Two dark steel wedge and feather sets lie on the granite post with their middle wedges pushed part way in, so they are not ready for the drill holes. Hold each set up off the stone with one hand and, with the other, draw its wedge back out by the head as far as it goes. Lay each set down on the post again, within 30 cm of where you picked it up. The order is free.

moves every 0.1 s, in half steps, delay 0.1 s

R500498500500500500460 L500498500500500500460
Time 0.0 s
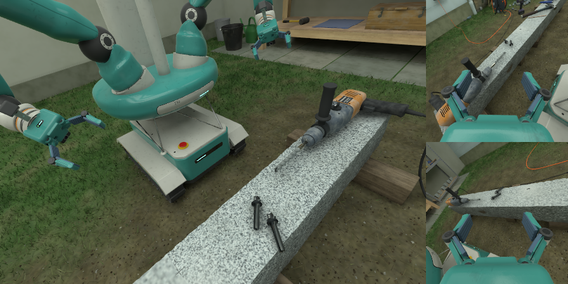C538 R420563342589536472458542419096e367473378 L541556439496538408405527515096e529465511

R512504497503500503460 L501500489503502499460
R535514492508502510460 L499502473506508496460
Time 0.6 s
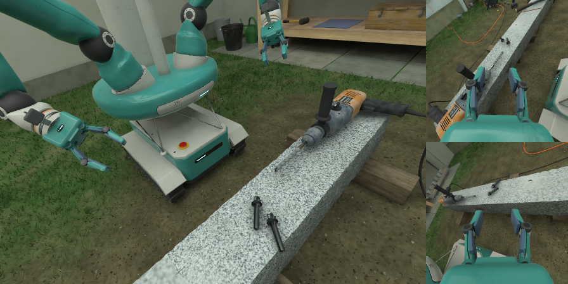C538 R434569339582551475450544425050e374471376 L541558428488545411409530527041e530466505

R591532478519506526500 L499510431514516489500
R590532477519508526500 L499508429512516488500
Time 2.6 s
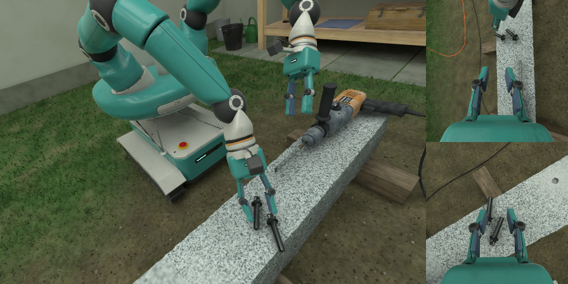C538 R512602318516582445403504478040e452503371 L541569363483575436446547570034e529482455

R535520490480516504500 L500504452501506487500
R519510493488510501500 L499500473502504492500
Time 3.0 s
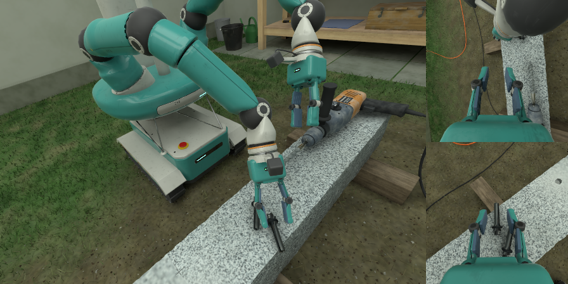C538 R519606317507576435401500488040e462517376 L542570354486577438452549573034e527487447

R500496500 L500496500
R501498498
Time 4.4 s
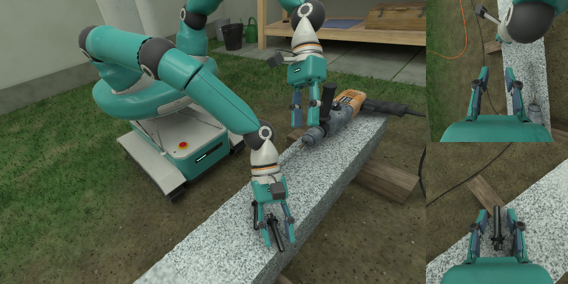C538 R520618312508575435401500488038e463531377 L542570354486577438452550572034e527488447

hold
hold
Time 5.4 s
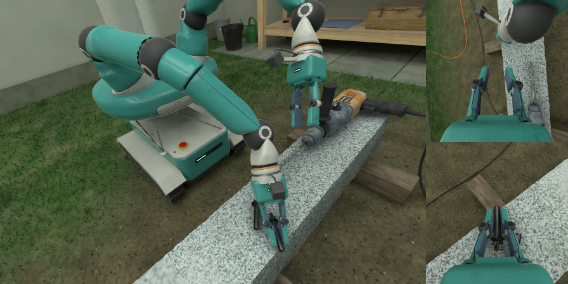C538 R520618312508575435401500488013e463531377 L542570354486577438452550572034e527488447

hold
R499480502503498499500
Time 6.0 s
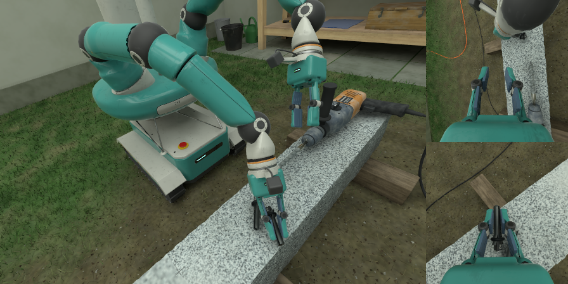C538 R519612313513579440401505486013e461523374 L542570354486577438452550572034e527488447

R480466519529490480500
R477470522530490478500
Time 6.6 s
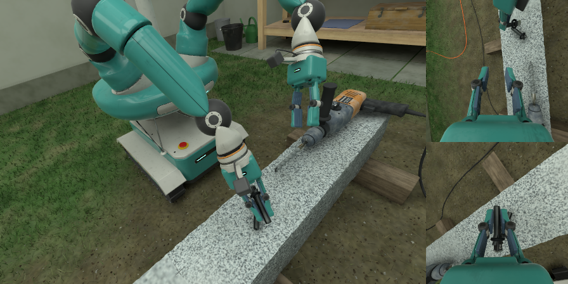C538 R511602321540587470408536482013e443501365 L542570354486577438452550572034e527488447

R464466534517496468500 L497496501
R473472530512498475500 L488498497500502500500
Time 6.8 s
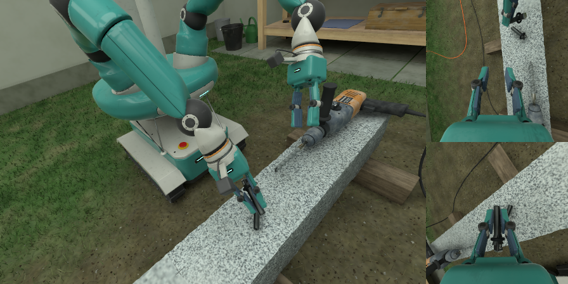C538 R508599324548584474412545483013e440498364 L542570354486577438452550572034e527488447

R482482520503502484500 L477500492500504500500
R486486511499504488500e483486499 L472502489500506500500e491504491
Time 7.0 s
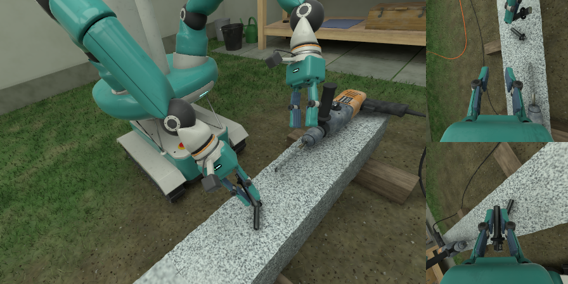C538 R506596326554581477416552484013e434495363 L540570353485577438453550573034e526487447

R486486511500506491500 L471500491500506500500
R489488504516530485500 L451500482501508498500
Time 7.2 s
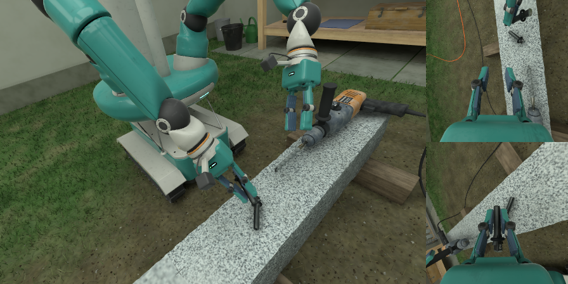C538 R505595327557579477418555485013e432494363 L537571352484577438454549574034e525489446

R494502504543560478500 L420516472503514499500
R500498500557576476500 L405514467500518500500
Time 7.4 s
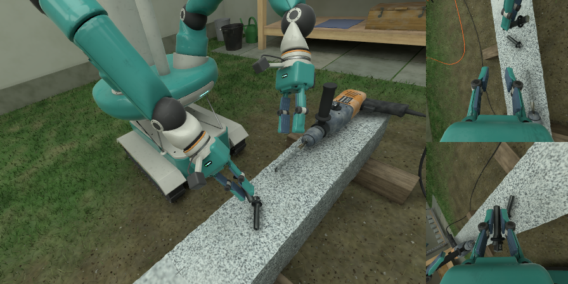C538 R503595328558577475421561502013e431492362 L531572350482578440457549576034e524488444

R500494500560580475500 L405510467500518500500
R499496502560580475500 L417508471501516498500
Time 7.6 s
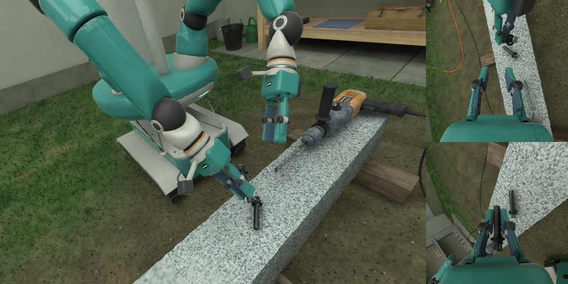C538 R503595327558577475432563538013e431492362 L521574346478578441463549579034e520489440

R499496502558578474500 L434506476500512500500
R499496502541552483500 L462502487500508500500
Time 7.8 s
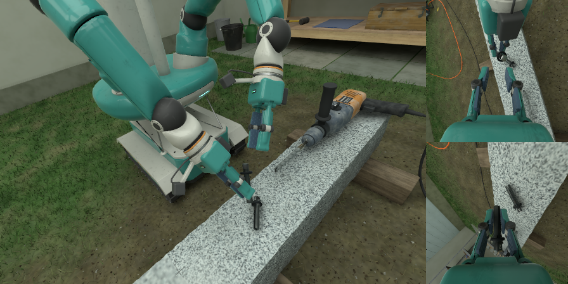C538 R503595327558577475454557568013e431492363 L512575343475578443467549581034e516490436

R500496500517522492500 L485500495
R500496500
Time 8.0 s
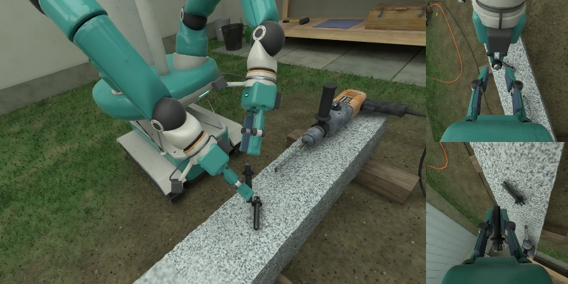C538 R503595328558578476468549581013e431492363 L509575342474578444469549582034e514491434

R499498502500500500500
hold
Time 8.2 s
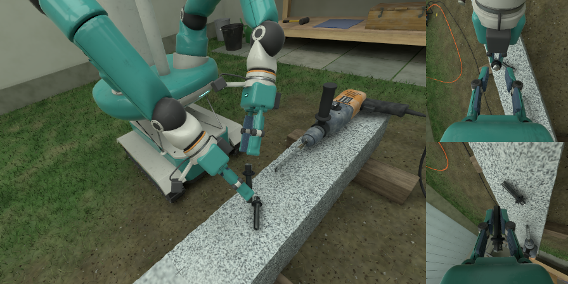C538 R503595327558577475469549582013e431492363 L509575342474578444469549582034e514491434

hold
L499494502
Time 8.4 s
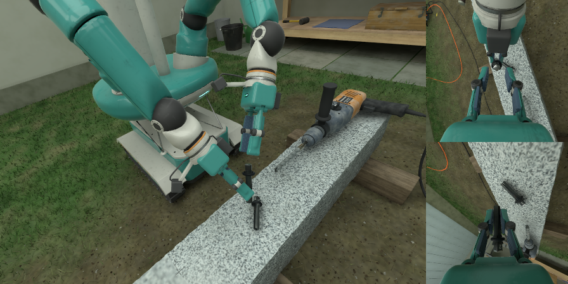C538 R503595328558578475469549582013e431492362 L509575342474578444469549582034e514491434

hold
L500494500
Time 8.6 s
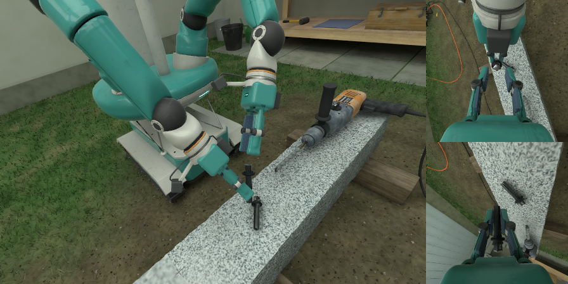C538 R503595328558578475469549582013e431492362 L509575342474578444469549582034e514491434

hold
hold
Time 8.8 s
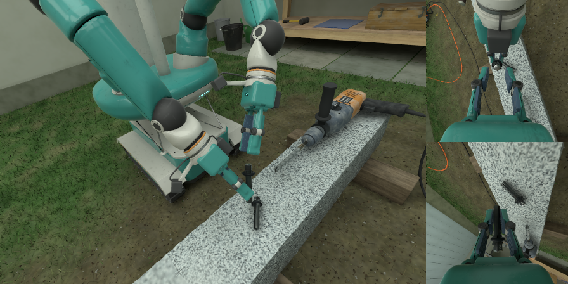C538 R503595328558578475469549582013e431492362 L509575342474578443469549582034e514491435

L496510494
L495520487
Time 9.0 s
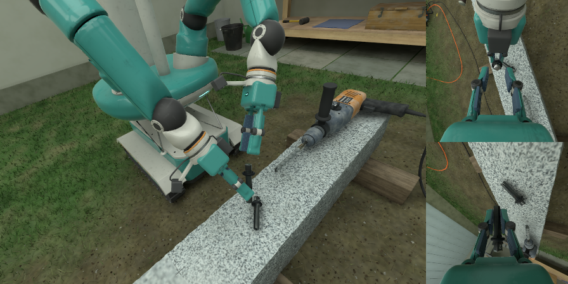C538 R503595328558578475469549581013e431492362 L509576341474578443469549582034e514491434

L494524484
L496522485
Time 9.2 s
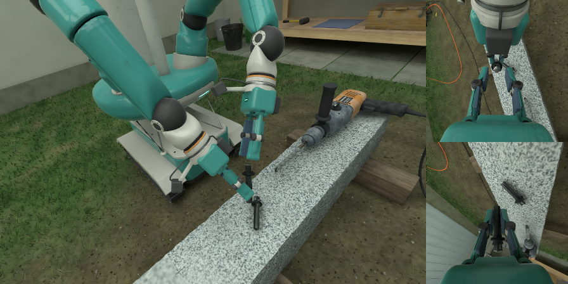C538 R503595328558578475469549582013e431492362 L508578340474578444469549582034e513493433

L496516489
L497508492498498499500
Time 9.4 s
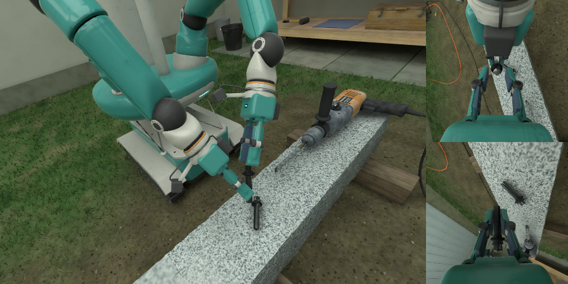C538 R503595328558578475469549582013e431492362 L508581338474578444469548582034e513497431

L497502497
hold
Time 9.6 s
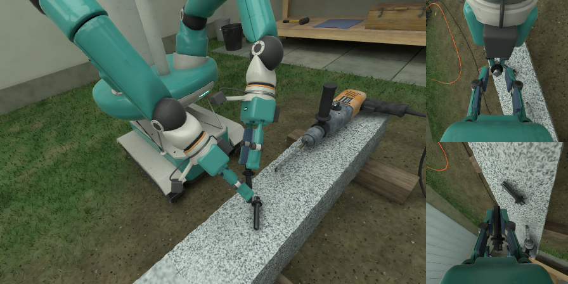C538 R503595328558578475469549582013e431492362 L508582337474578443469549581034e512497430

hold
L500496500500500500475
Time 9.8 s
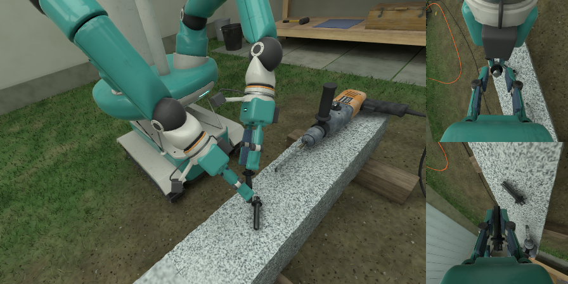C538 R503595328558578475469549582013e431492362 L508582337474578443469549581034e512497430

hold
hold
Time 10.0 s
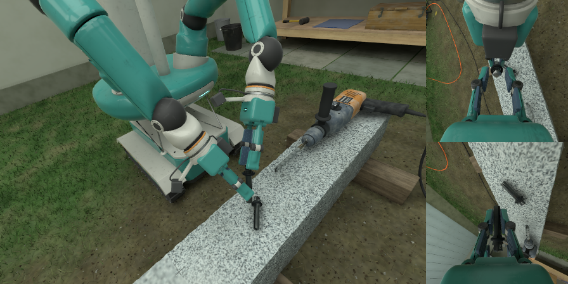C538 R503595328558578475469549582013e431492362 L508582337474578443469549581034e512497430

hold
hold
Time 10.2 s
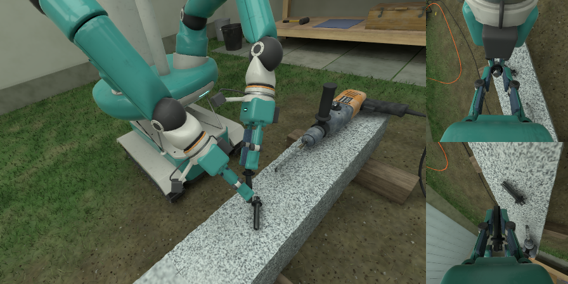C538 R503595328558578475469549582013e431492362 L508582337474578443469549581018e512497430

hold
hold
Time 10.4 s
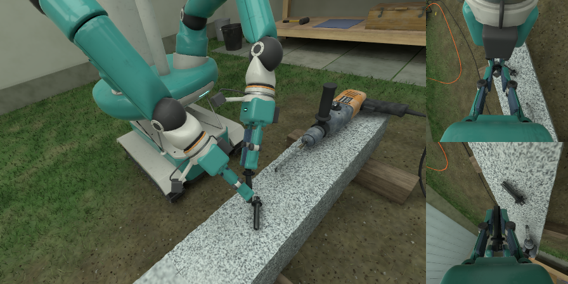C538 R503595328558578475469549582013e431492362 L508582337474578443469549581017e512497430

hold
L501492503
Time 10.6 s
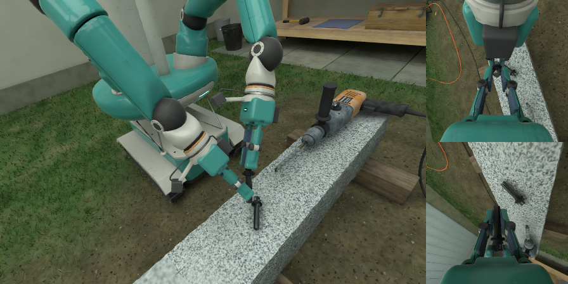C538 R503595328558578475469549582013e431492362 L508582337474578443469549581017e512497430

L502488505
L501484507
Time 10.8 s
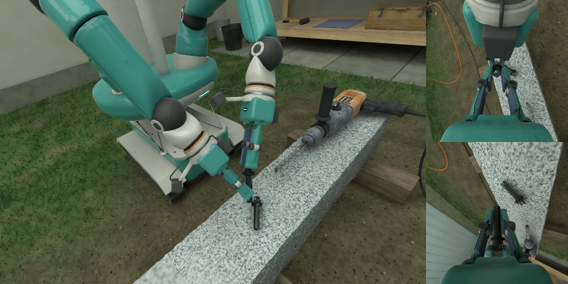C538 R504595328558578475469549581013e431492363 L508581337474578443469549581017e513497430

L500484509
L500486509
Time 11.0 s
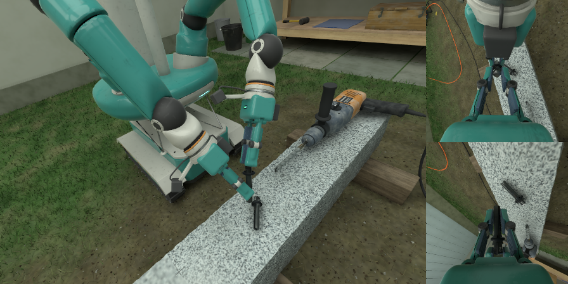C538 R504595328558578476469549582013e431492363 L508580338474578443469549581017e513496431

L501486507
hold
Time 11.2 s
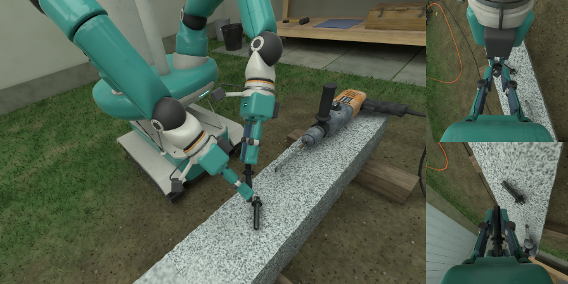C538 R504595328558577476469549581013e431492363 L508579339474578443469549581017e513495432

hold
R499500497
hold
